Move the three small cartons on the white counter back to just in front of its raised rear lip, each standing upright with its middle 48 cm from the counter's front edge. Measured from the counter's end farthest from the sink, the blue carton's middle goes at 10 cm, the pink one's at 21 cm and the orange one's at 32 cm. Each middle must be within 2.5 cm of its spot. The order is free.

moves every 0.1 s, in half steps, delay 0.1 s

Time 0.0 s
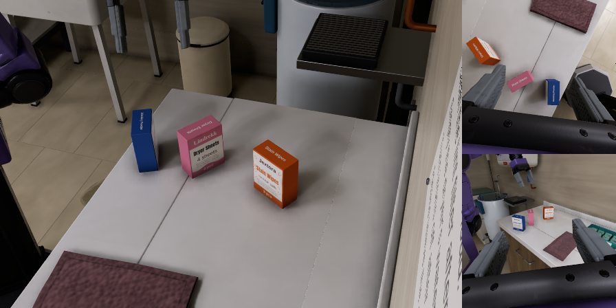C541 R353605371589507545546481413094e231618384 L465611445503590457400506506094e381578460

hold
L504504495497498500500
R500500500 L521516479490492500500
L550540454476482501500e532508476
L588568434463468501500e552514460
L621592434454450500500e567524449
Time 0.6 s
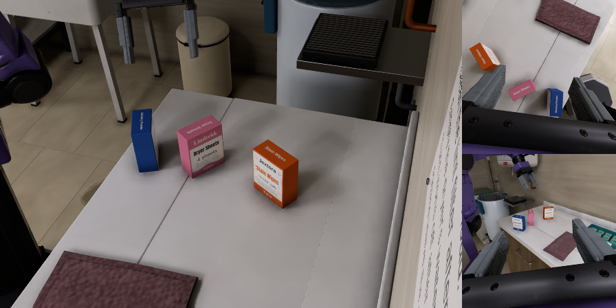C541 R353605371589507545546481413094e231618384 L472617438508584446400506495094e386579457

L644606454455434497500e576532444
L648612492461426495500e574538445
L632606527470426493500e566540452
L602586547480436493500e551536461
L564556544491454495500
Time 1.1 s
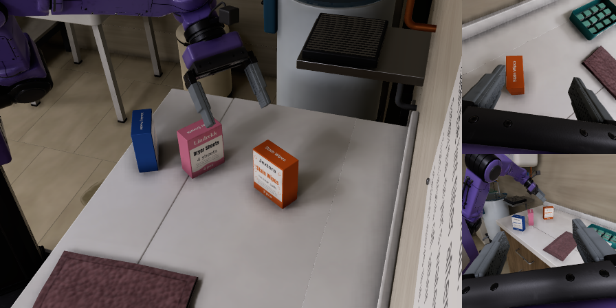C541 R353605371589507545546481413094e231618384 L503641436541566437416500445094e402587445

L530526525498476497500
hold
L501500502
hold
hold
L510522490499500498468
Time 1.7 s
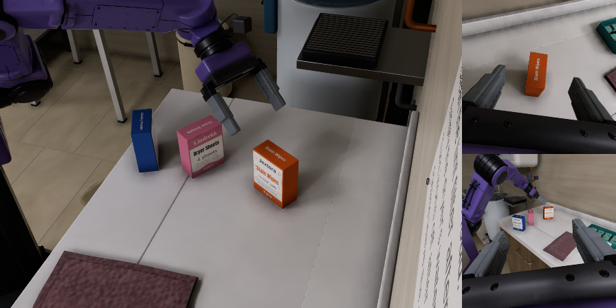C541 R353605371589507545546481413094e231618384 L507645439548565441423500437094e403589444

L521544479499498498500
L532568466497498500500e535528480
L538576458496498498500e542536475
L538578458
L535570463499498498489
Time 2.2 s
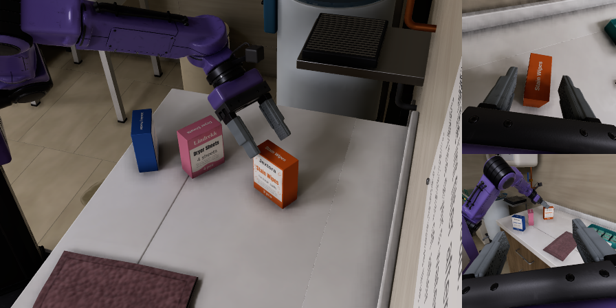C541 R353605371589507545546481413094e231618384 L513659431550563440423500436062e411595440

L527556469
L520540477
L512522486
hold
hold
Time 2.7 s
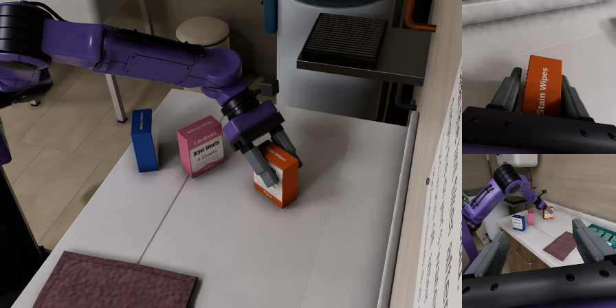C541 R353605371589507545546481413094e231618384 L518667426550563441424500435051e416599438

hold
hold
L500500500500500500497
hold
L500500500500500500497
L500500500500500500497
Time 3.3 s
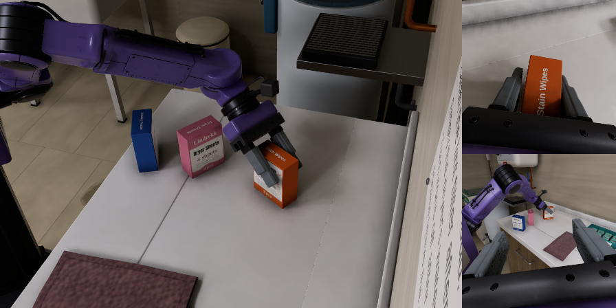C541 R353605371589507545546481413094e231618384 L518667426550563441424500435047e416599438

L500500500500500500497
L500500500500500500497
L500500500500500500497
hold
L500496500500500500497
L497484500e492500496
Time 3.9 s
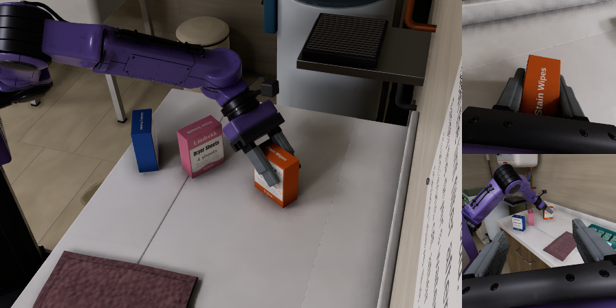C541 R353605371589507545546481413094e231618384 L518667426550563441424500435042e416599438

L497466500502502499500e486494498
L497454500e483490501
L499452498
L499468498
L500486500
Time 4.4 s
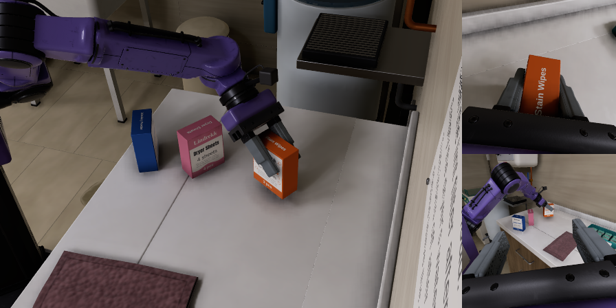C541 R353605371589507545546481413094e231618384 L517659426550563441423501436042e413597438

hold
hold
hold
L519498488500494500500
L536498475500486500500
L555498463500478500500e510532474
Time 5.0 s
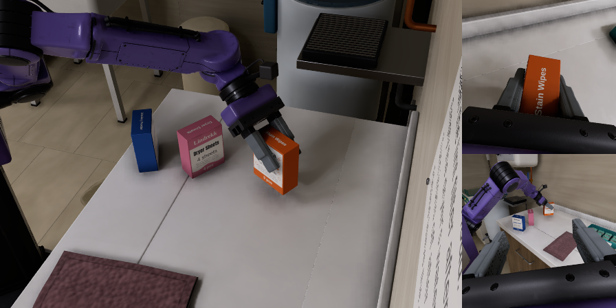C541 R353605371589507545546481413094e231618384 L519658425551563442425500434042e414598438

L559498459500470500500e510540467
L567496456500464500500e512548466
L570496453500460500500e513552467
L573500451499460498500e520560470
L573504451499460498500e528564474
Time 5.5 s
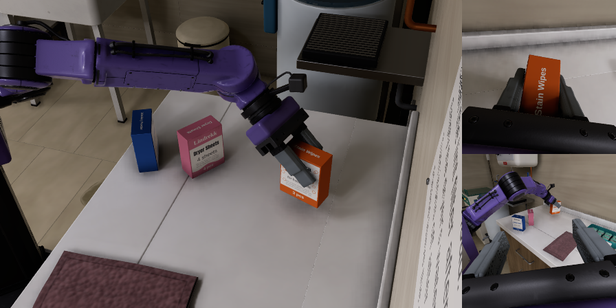C541 R353605371589507545546481413094e231618384 L534658415564564457444500417042e417609431

L569512455499462498500e531568478
L562518460499468498500e537568486
L550530467499478498500
L538538473499488498500
L522536486
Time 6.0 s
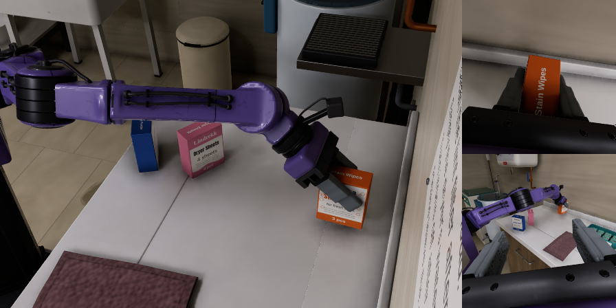C541 R353605371589507545546481413094e231618384 L548662405573563473465500406042e425623428

L510530493500498500500
L502516499
L499508498500500500521
hold
L502502499
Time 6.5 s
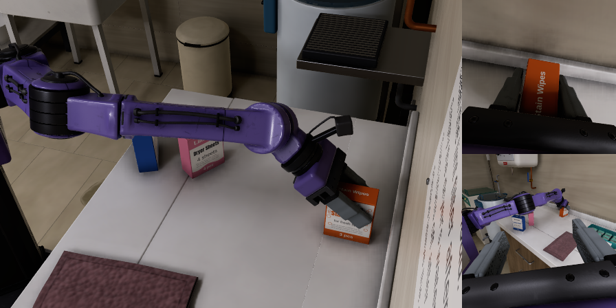C541 R353605371589507545546481413094e231618384 L550667404573563474467500406063e427625428

hold
hold
hold
hold
hold
R500494500e500494500 L500494500e499498498
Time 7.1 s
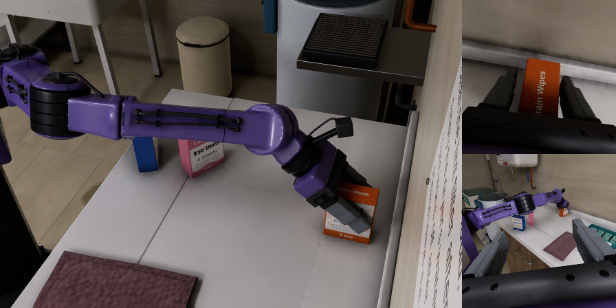C541 R353605371589507545546481413094e231618384 L550667404573563474467499406063e427625428

R500484500e500484500 L500484500e499488498
R500472500e500472500 L500472500e499474498
R498460501e500460500 L500460500e500460500
R498450501e500452500 L498448501e500450500
R498440501e501446502 L498440501e498444501
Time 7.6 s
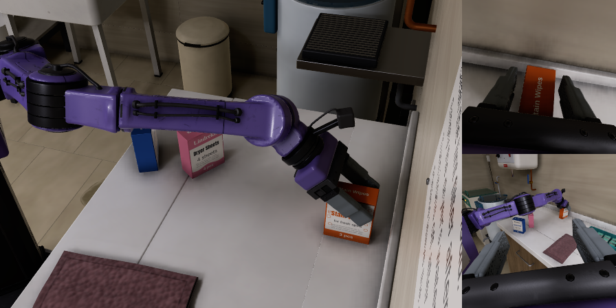C541 R353598371589507545546481413094e231611384 L550660404573563474467499406063e427619428

R500442500e501448502 L498440501e498446501
R500446500e501450502 L500446500e500450500
R500452500e500452500 L500452500e500452500
R500452500e500452500 L500452500e500452500
R500454500e500454500 L500454500e500454500
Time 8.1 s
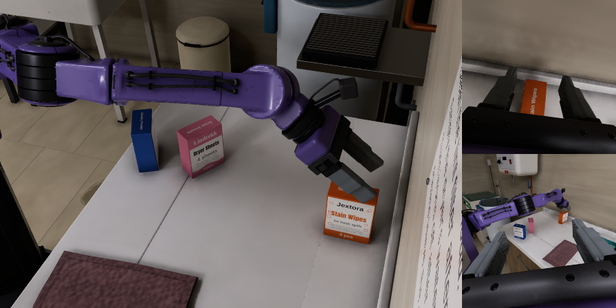C541 R353585371589507545546481413094e232599384 L550648404573563474467499406063e427607428

R500456500e500456500 L500456500e500456500
R500456500e500456500 L500458500e500456500
R500454500e500456500 L500454500e500454500
R500454500e500454500 L500454500e500454500
R498452501e500454500 L500452500e500454500
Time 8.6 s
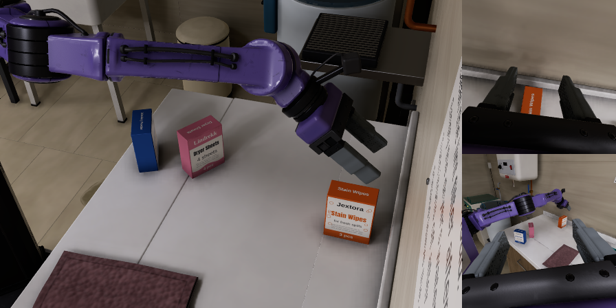C541 R353575371589507545546481413094e232588384 L550637404573563474467499406063e427596428

R498456501e500454500 L500456500e500456500
R500454500e500454500 L501454502e500454500
R500456500e500454500 L501456502e500454500
R500452500e500454500 L500452500e500452500
R500454500e500454500 L500454500e499454498
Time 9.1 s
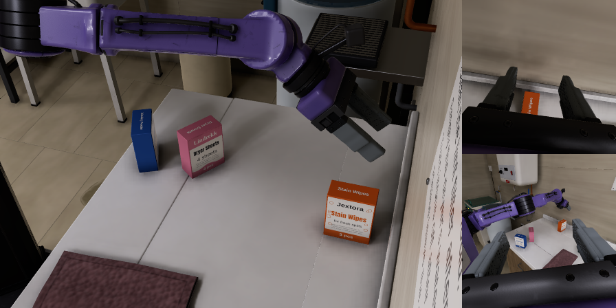C541 R353564371589507545546481413094e232578384 L550626404573563474467500406063e427586428

R500452500e500452500 L500450500e499452498
R500452500e500450500 L500452500e499450498
R500456500e497452500 L500456500e499450498
R500466500e497458500 L498466501e499458498
R500478500e497472500 L498478501e499472498
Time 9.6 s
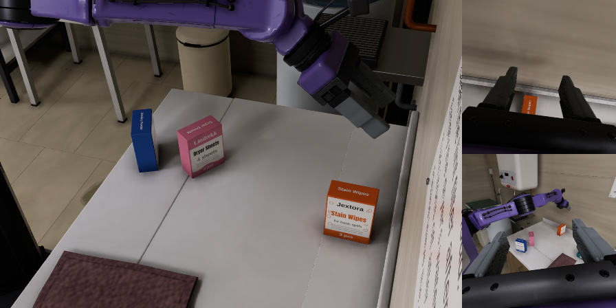C541 R353553371589507545546481413094e231567384 L550616404573563474467499406063e427575428

hold
R500496500
hold
hold
hold
L478504514500504500500
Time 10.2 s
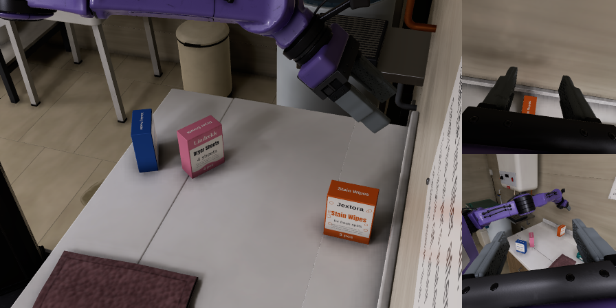C541 R353552371589507545546481413094e231565384 L550615404573563474467499406063e427573428

L456512529500508500500
L429520545500514500500e447452487
L413522554501522502500e444448493
L401528561501530502500e450446501
L396530565501538502500e460448508
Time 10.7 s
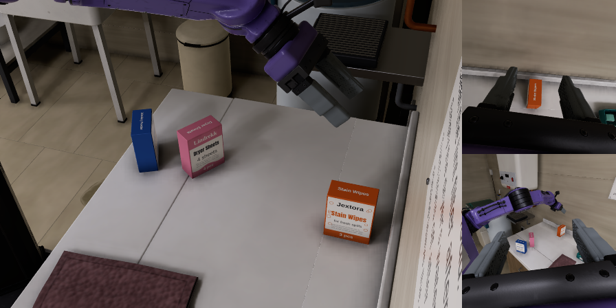C541 R353552371589507545546481413094e231565384 L535619414569563465455500411063e416563426

R501500502 L393534567501540502500e471450515
L393532567502542503500e483454521
L390534567502542503500e492456526
L389532565502542503500e503460530
L389534568501542502500e513462533
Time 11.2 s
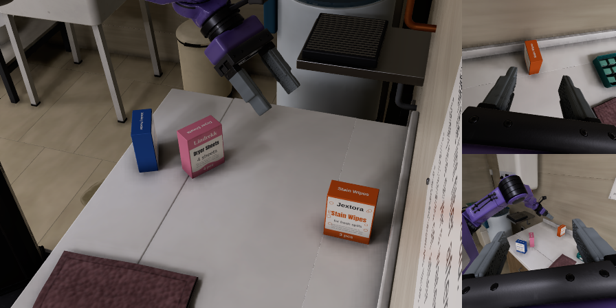C541 R353552371589507545546481413094e231565384 L510627429554564446429501430063e411553430

L389534568502544503500e520466535
L389534568502544503500e528472536
L387532570501542504500e534480537
L387532570500542503500e538486536
L387532572501542502500e544494534
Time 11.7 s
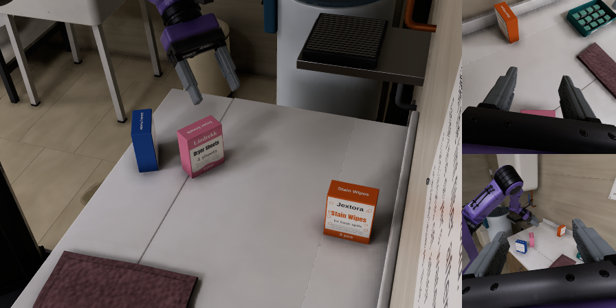C541 R353552371589507545546481413094e231565384 L484634445533566432410501457063e417546438

L388534571502544503500e548502533
L388532571502542503500e553510530
L391532569502538503500e552520525
L399530565501532502500e551526521
L413526557501524502500e547528519
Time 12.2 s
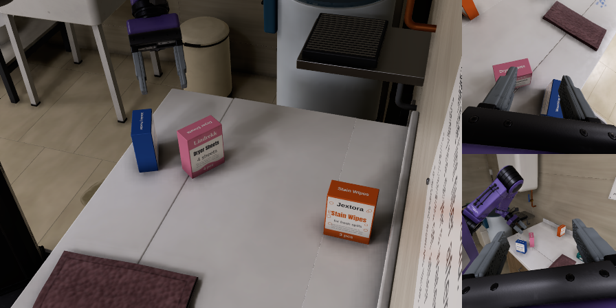C541 R353552371589507545546481413094e231565384 L459641461511567426401501486063e428549444

L430520547501516502500e541526517
L456512529
L481506515
hold
hold
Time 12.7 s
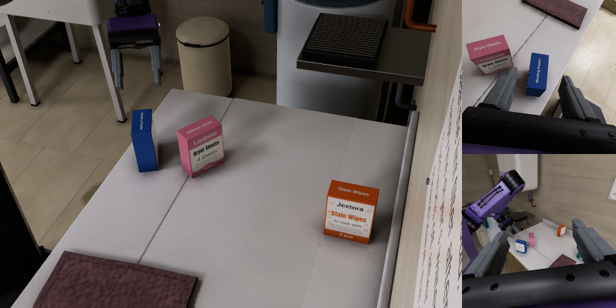C541 R353552371589507545546481413094e231565384 L450644468506567426400501493063e434552447

hold
L499522486
L500544470
L501568456500498500500e516532488
L504578449500496500497e517540487
L503580448e516542485
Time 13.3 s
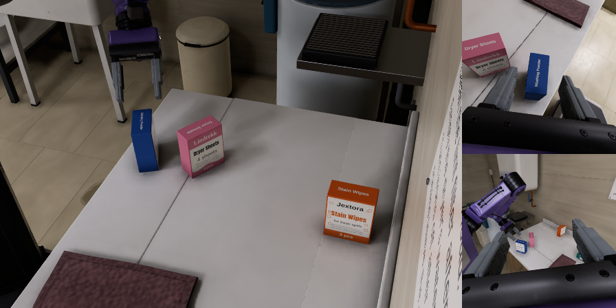C541 R353552371589507545546481413094e231565384 L450653462506567426400500492063e436557445

L503572452500498500497e515538486
L503556462
L504540472500500500497
L501522484
L500510493500500500497
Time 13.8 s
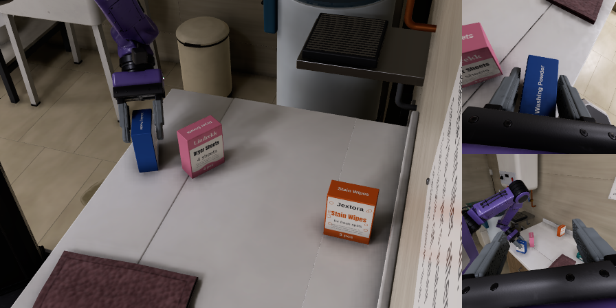C541 R353552371589507545546481413094e231565384 L451667452506567426400500491054e439564443

hold
L500500500500500500497
hold
L500498500500500500497
hold
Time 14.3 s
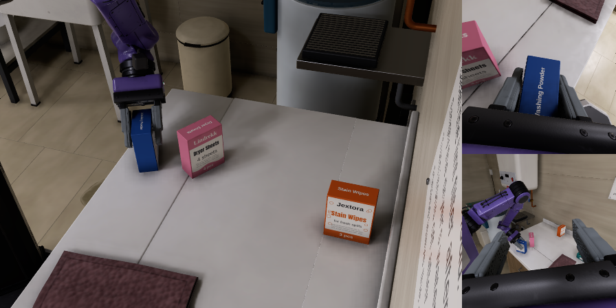C541 R353552371589507545546481413094e231565384 L451668452506567426400500491045e439564443

L498500501500500500497
hold
L500500500501500502497
L500500500
L500496500
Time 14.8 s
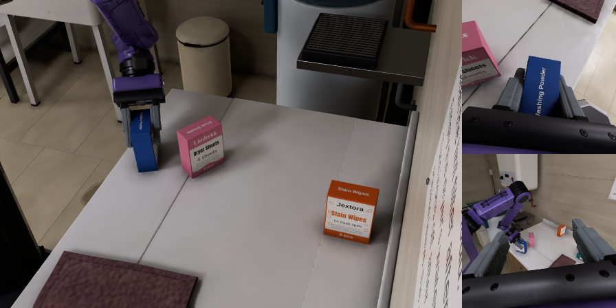C541 R353552371589507545546481413094e231565384 L451668452506567426400500491042e439564443

L500482500
L501464502
L500450500e468464492
L498446501e464464490
L499462498
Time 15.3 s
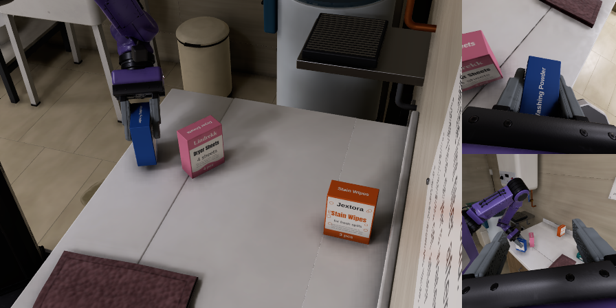C541 R353552371589507545546481413094e231565384 L451661452506567426400499491042e433558442

L500482500
hold
hold
L500500500499500498500
hold
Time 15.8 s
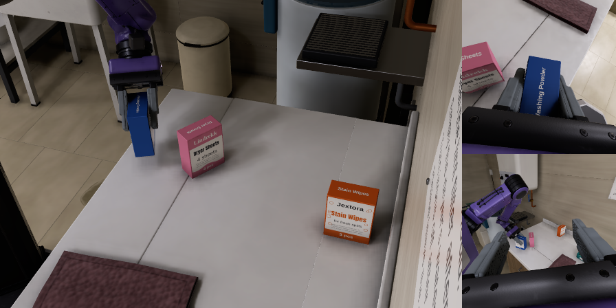C541 R353552371589507545546481413094e231565384 L451658452506567426400499491042e432556441

hold
L521498514500498500500
L547498532500494500500
L573498549500486500500e537512532
L589498560500480500500e542516538
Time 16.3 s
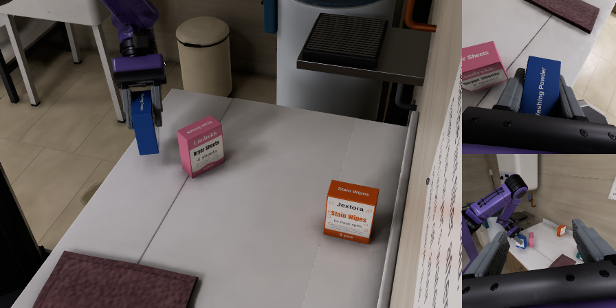C541 R353552371589507545546481413094e231565384 L456657455508567426401500489042e436557445

L601498566500472500500e541514544
L609498570500466500500e541510549
L615498568502462499500e535510546
L620496564502462499500e530512542
L624496556502460499500e525514536
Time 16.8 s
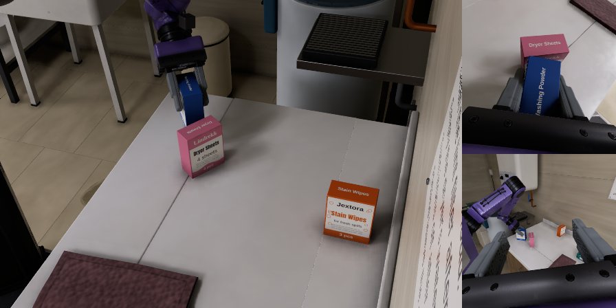C541 R353552371589507545546481413094e231565384 L481657470525567430406500466042e445560455

L627496551500460500500e522516529
L629496539500460500500e519518521
L632498530502460499500e517522512
L633498516502460499500e514526502
L632496501500460497500e510528493
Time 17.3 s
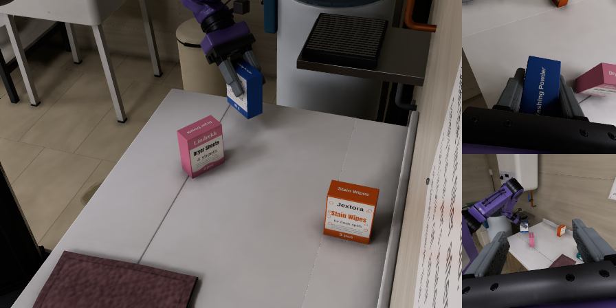C541 R353552371589507545546481413094e231565384 L510657480545567441421499439042e450565460

L632496484500460497500e505530484
L627498468502462499500e502536473
L623498453502462499500e499538466
L617498442500460500500e496542462
L614498438499460498500e498550464
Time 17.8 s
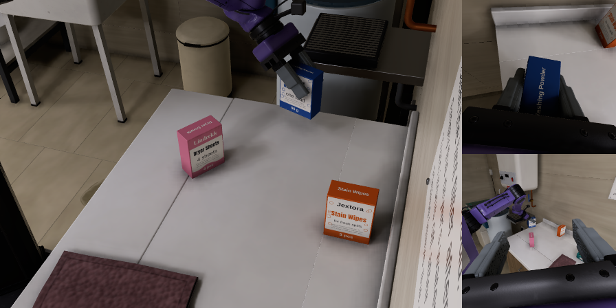C541 R353552371589507545546481413094e231565384 L540656474560567457442500419042e451573455

L610502436500462497500
L602512436500468497500
L593522441502474499500
L573536454500484500500e515580513
L551546468499490498500e516574521
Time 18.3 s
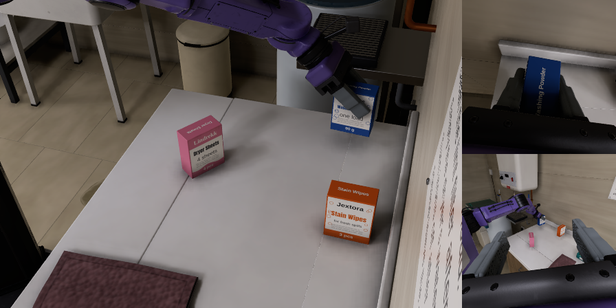C541 R353552371589507545546481413094e231565384 L564659460569567474464500407042e453588454

L527546482e513558520
L511536491e505536514
L502520496
L499510498500500500520
hold
